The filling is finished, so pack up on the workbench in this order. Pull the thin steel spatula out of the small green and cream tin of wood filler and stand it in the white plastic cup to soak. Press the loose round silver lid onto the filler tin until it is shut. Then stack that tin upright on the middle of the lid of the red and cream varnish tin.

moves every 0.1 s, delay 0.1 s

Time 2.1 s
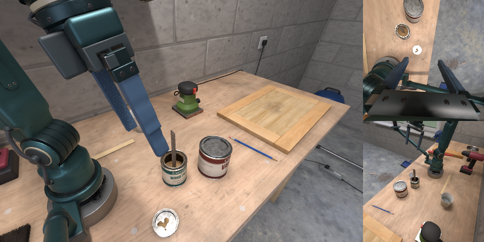C536 R486539291527596498562481424080

hold
R503502502502501498500
R508505505505502495500
R514509509509504491500
R520512512513506488500
R524514514516508485500
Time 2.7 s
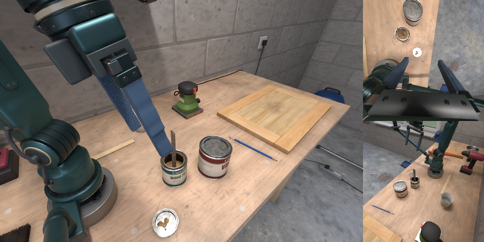C536 R488541293533594503559482421080

R526515515517509484500
R527515515517510483500
R527515515517510483500
R527514515517511482500
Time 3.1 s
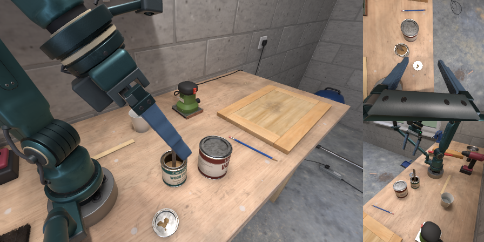C536 R497545298549586515549487414080

R526514514516511483500
R525513514515513483500
R525513513515514483500
R524513513514515484500
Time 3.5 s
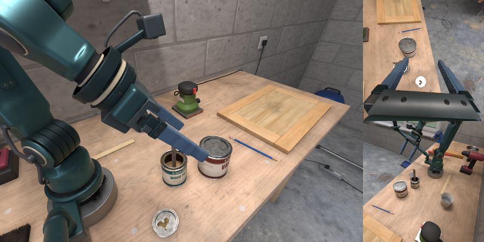C536 R505550302567571522536495407080

R523513512513517484500
R520513510510518486500
R517512508508519488500
R514510506506519491500
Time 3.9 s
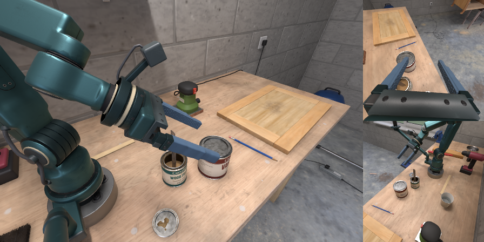C536 R512554306581556517518504402080

R510509505504519493500
R507508505503520494500
R503508505502521496500
R498507505502523499500
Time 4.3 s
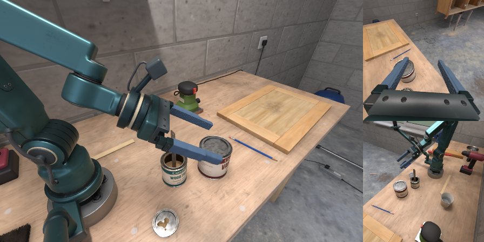C536 R516557308588548502498508400080

R493506505502524501500
R489505505502525504500
R485505506502525506500
R483504506502525507500
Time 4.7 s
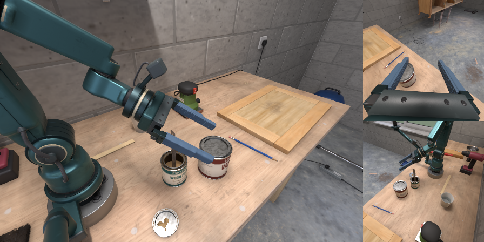C536 R514559310585549481473510404080

R481503507502525508500
R479502508502525509500
R478501509502524511500
R477501509502524511500
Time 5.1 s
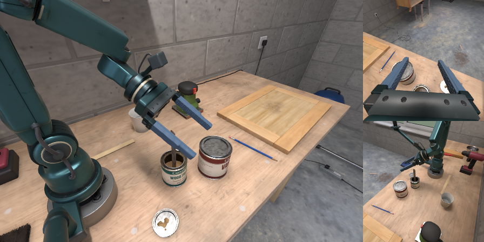C536 R508559313572557460447509416080

R476500509503523512500
R478500508502521511500
R481500507502517509500
R487500506501512506500
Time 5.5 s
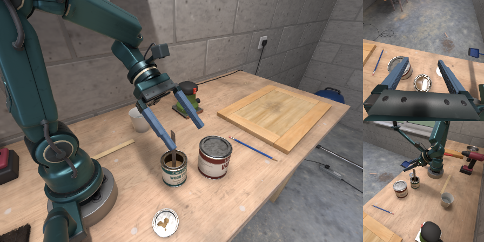C536 R501559315553566446427503432080

hold
R497500502501503502500
hold
hold
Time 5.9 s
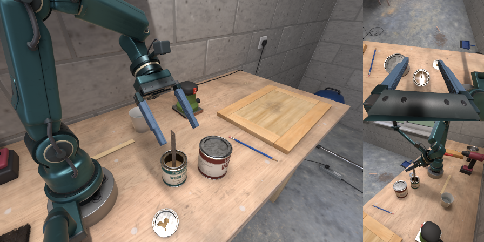C536 R499559317545568443422500438080

hold
R500507500500500500483
R500516500500500500460
R500527500500500500469
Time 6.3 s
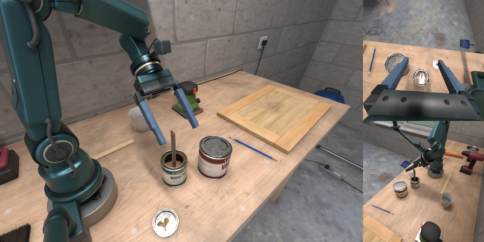C536 R499560317545569443422500438053

R500533500500500500483
R500532500
R500526500
R500517500
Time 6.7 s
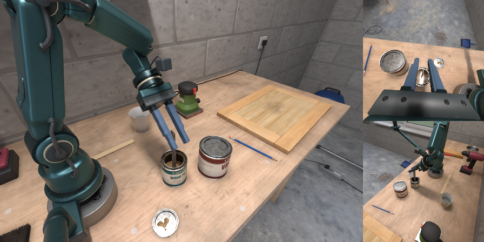C536 R499570317545568443422500438024

hold
hold
R500501500500500500476
hold
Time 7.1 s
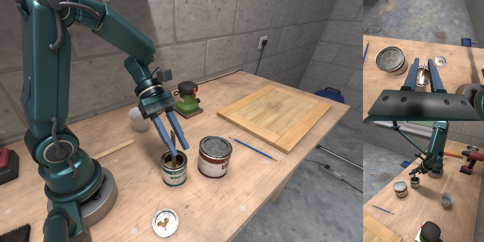C536 R499573317545568443422500438024

hold
hold
hold
hold
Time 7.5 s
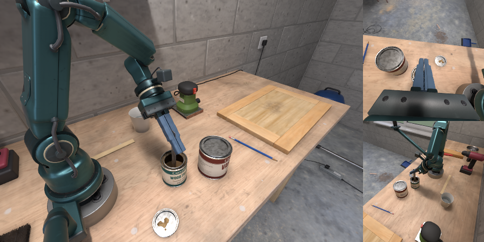C536 R499573317545568443422500438000

hold
hold
hold
hold
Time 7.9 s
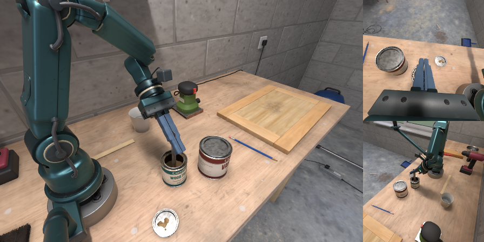C536 R499573317545568443422500438000

R500487500
R500472500
R501452500
R500439501500499500500
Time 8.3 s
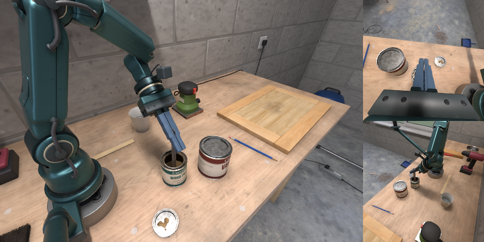C536 R499568317545568443422500438000

R494438510503495500500
R487447521507491499500
R481465533511485499500
R477482541513482498500
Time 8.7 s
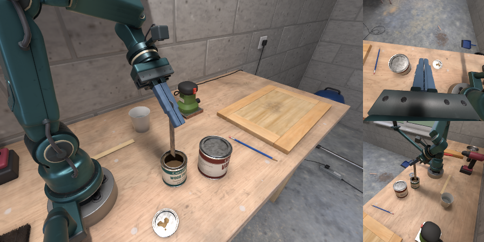C536 R497550320549571449425503434000

R475496546515480498500
R474504548516479498500
R473509548516479498500
R472510547516479499500
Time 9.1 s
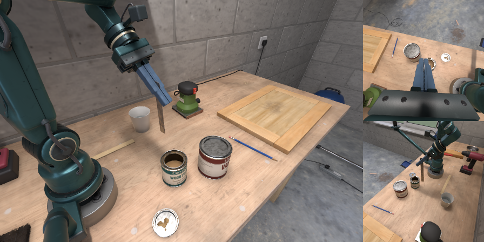C536 R489548334559576472441516421000

R471511547516479499500
R471511547517479499500
R470511547517479499500
R471511545516480499500
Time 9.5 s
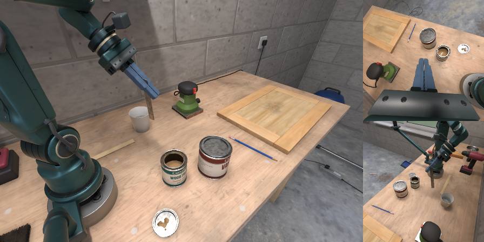C536 R481552349564577500461532414000

R474509539514482500500
R478507531511486500500
R485504520507491501500
R492502510504495500500
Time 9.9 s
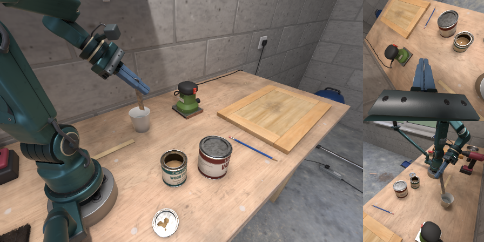C536 R473554361563574523478545414000

hold
hold
hold
hold
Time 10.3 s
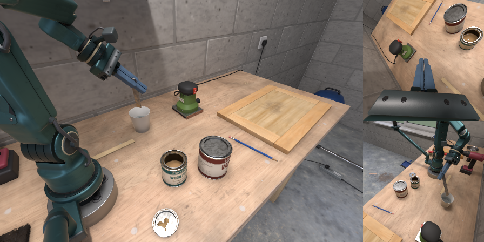C536 R471555363562574526480547414000

R500510500
R500522500
R500538502
R499548505
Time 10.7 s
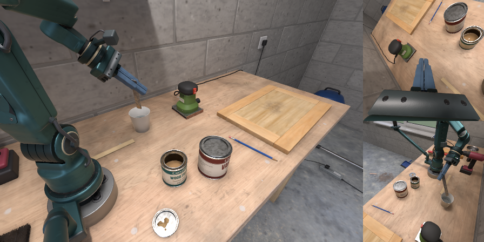C536 R471558363562574526480547414000

R497551510
R495547514
R494536515
R495525512500500501540
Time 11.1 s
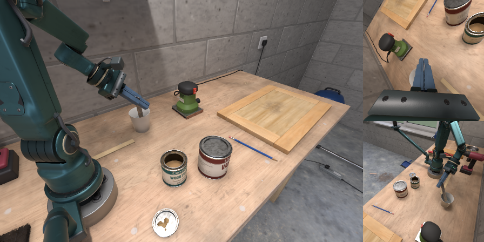C536 R471573366562574526480547414000

R497514508500500501540
R499507504500500501537
hold
R500500500
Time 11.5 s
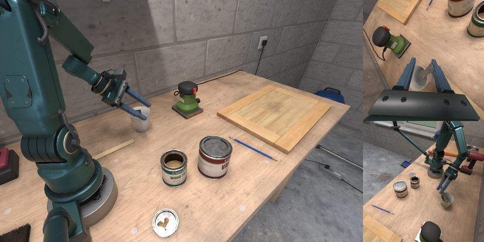C536 R470578369562574526480547414042

hold
hold
hold
R502490494500500500538
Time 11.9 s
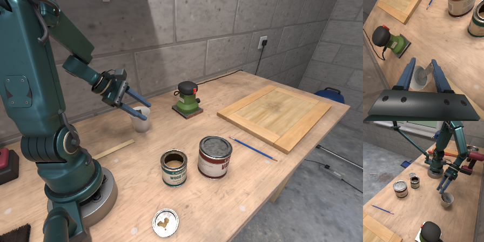C536 R470578369562574526480547414042

R504480487
R509471472499503500500
R514471459497506501500
R520481445494512503500
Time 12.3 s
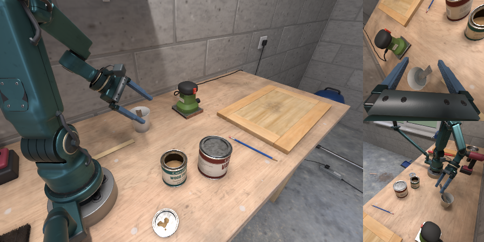C536 R471572364562574525479547414080

R524493436492516504500
R526504432490520504500
R525510430489522503500
R524513430489523503500
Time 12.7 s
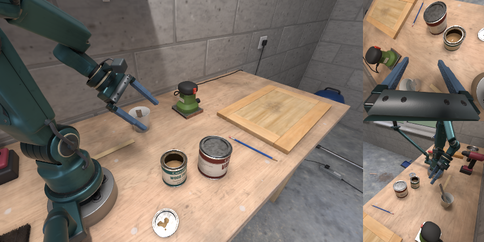C536 R479570345562578509463539416080

R522514430489523503500
R520515431489523503500
R518517431488523504500
R516520431488522506500
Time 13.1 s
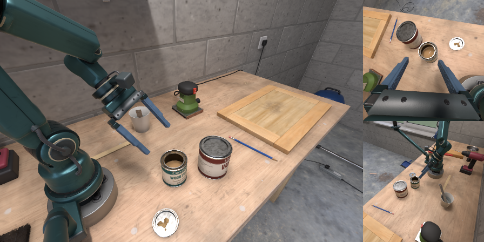C536 R485574323558580485442528423080

R514524432489521508500
R509533436490517512500
R505540443492513515500
R500542455495508515500
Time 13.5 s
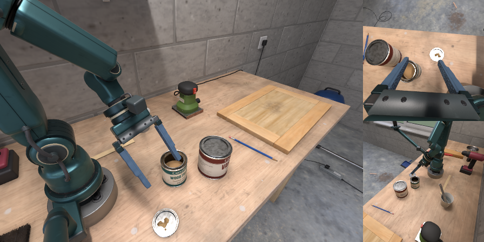C536 R490582302545582465425513435080

R497537467498505514500
R497525480
R498514490
hold
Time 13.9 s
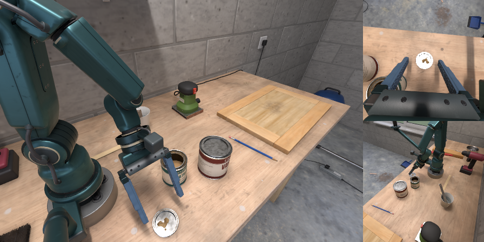C536 R489593292531586460420501440080

hold
hold
hold
R501507499
